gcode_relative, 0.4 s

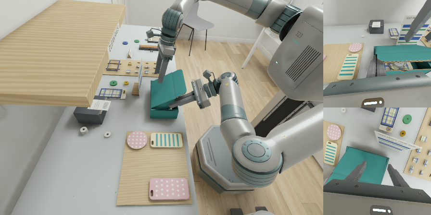R 675 -93 934, 15 13 -98, 14 -98 -11, 82. L 614 66 892, 83 1 -55, 6 -99 8, 2. Base. Camera 718 538 1410, -8 -65 -75, -100 3 8

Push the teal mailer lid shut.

T1 G91 G1 X21.4 Y38.8 Z-38.0 A3.4 B7.2 C4.8 S103.4
T2 G91 G1 X0.3 Y0.8 Z-0.3 A0.0 B0.0 C0.0 S0.3
